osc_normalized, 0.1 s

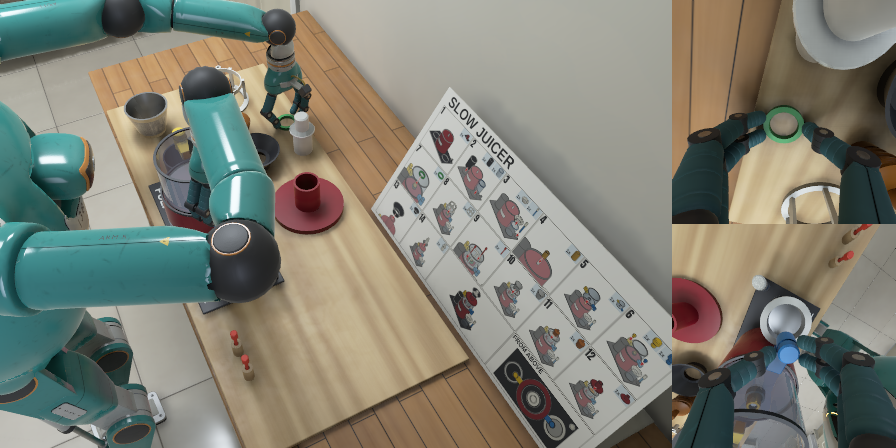R 357 -110 192, -8 -3 -100, -86 -50 8, 23, tips 0 -17 145, 12 22 146, -12 24 146. L 616 219 31, 1 0 -100, -97 -26 -1, 39, tips 0 29 146, 12 -28 146, -12 -28 146. Base. Camera 217 -823 1007, 28 56 -78, 89 -45 0

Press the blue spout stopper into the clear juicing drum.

[-0.002, -0.014, 0.079, 0.000, 0.001, -0.012, 0.40, 0.000, 0.005, 0.007, 0.000, -0.014, 0.007, 0.000, -0.008, 0.006, 0.000, 0.000, 0.000, 0.000, 0.000, 0.000, 0.51, 0.000, -0.009, 0.000, 0.000, 0.009, 0.000, 0.000, 0.009, 0.000, 0.000, 0.000, 0.000]
